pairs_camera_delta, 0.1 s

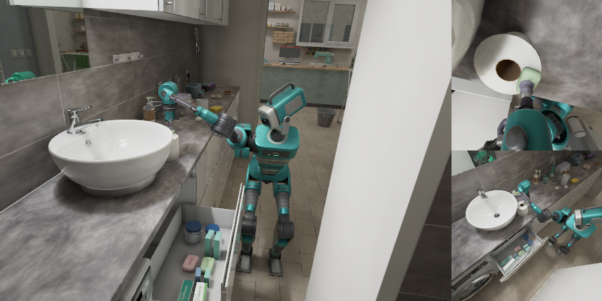R -254 -89 1301, -5 92 38, -40 -36 84, 0. Camera 908, 5 -92 -38

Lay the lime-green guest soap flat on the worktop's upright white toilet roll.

position x=+0 y=+1 z=+0 rotation rx=+0.1 ry=+0.1 rz=-0.2
